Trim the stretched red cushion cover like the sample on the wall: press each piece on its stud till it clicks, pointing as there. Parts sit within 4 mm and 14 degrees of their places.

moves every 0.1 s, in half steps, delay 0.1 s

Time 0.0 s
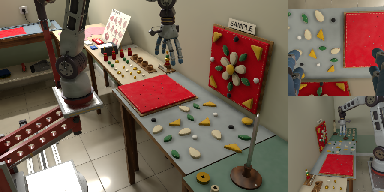C529 R519609532500600500457500590126t518426647i518574647m482574647r482426647e430525554

hold
B500496499
B500485495
B500469490
B500455486
B501446483
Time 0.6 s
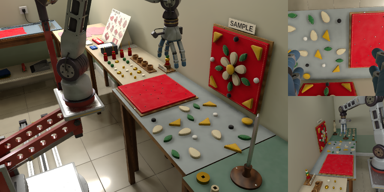C529 R522609520501600500458500591126t518426647i518574647m482574647r482426647e433525547

B502441482
B503441482
B503446483
B503455485
B503466489
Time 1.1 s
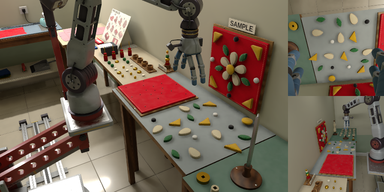C529 R534610484500600500464500593126t518426647i518574647m482574647r482426647e448525514

B502481494
hold
hold
hold
hold
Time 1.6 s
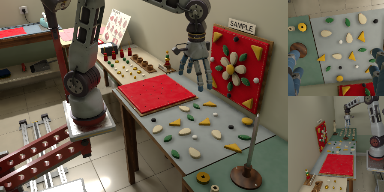C529 R538609472500600500466500594126t518426647i518574647m482574647r482426647e452525503

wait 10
R500498500t500501500i500499500m500499500r500501500
R502496501500502500500t500505500i500495500m500495500r500505500
R507498504500514500500t500508500i500492500m500492500r500508500
R514502509500528500500t500510500i500490500m500490500r500510500
R527504517500554500500t500510500i500490500m500490500r500510500
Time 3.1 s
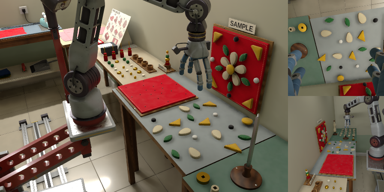C529 R539609472500600500470500595121t518431647i518568647m482568647r482432647e452525503

R541504526500576500500t500508500i500490500m500490500r500510500
R554510532500588500500t500506500i500490500m500490500r500510500
R560516537500594500500t500505500i500489500m500489500r500511500
R563538540500596500500t500506500i500489500m500489500r500511500
R562556538500596500500t500507500i500489497m500489497r500511497
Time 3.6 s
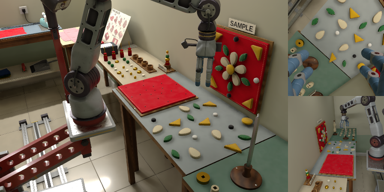C529 R550611479500600500537500593093t518444647i518553647m482553647r482447647e462528504

R560570537500596500500t500508499i500489492m500489492r500511492
R556572536498594499500t500508499i500489488m500489488r500511488
R545574530498582499500t500508496i500496493m500496493r500504493
R535570521500566497500t500509492i500496493m500496493r500504493
R519554511501542498500t500508491
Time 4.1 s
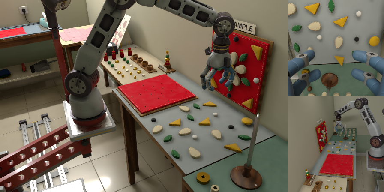C529 R565629489499600500594501534064t518456645i518536637m482536637r482464637e478537505

R507534504501520498500t500505493
R502516501t500503495
R500506500500502500500t500503497
R500500500t500502502i500495499m500495499r500505499
Rt500499501i500500499m500500499r500500499
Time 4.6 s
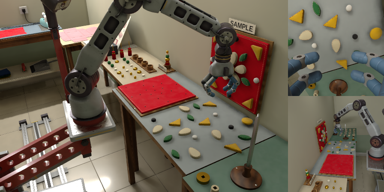C529 R568637491500600500599500514052t518465635i518533633m482533633r482467633e482540505

Rt500500499i500499500m500499500r500501500
Rt500501496i500502500m500502500r500498500
R500504500
R502512501e502510501
R502524501e503522503
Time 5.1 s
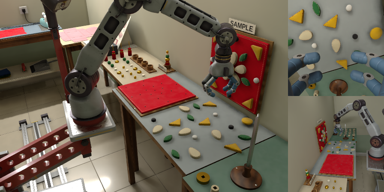C529 R568638491500600500599500513050t518467633i518533632m482533632r482467632e482540505

R502534501e503532503
R500542500e503536503
R500554500e506540502
R500552500e506540502
R500546500e503538503
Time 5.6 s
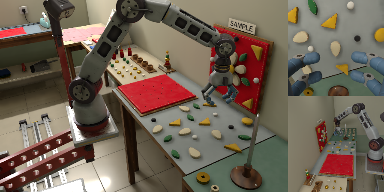C529 R569649491500600500599500513050t518467632i518533632m482533632r482467632e484548505

R500540500e502536501
R500538500e502536501
R498538499e500536503
R498540499e502538501
R500538500e500538503
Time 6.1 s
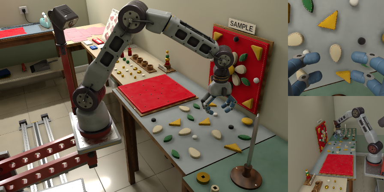C529 R569661491500600500599500513050t518467632i518533632m482533632r482467632e484558506

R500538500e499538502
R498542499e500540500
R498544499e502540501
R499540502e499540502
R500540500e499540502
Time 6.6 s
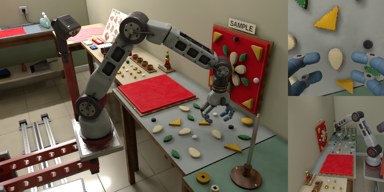C529 R568672490500600500599500513050t518467632i518533632m482533632r482467632e484569506

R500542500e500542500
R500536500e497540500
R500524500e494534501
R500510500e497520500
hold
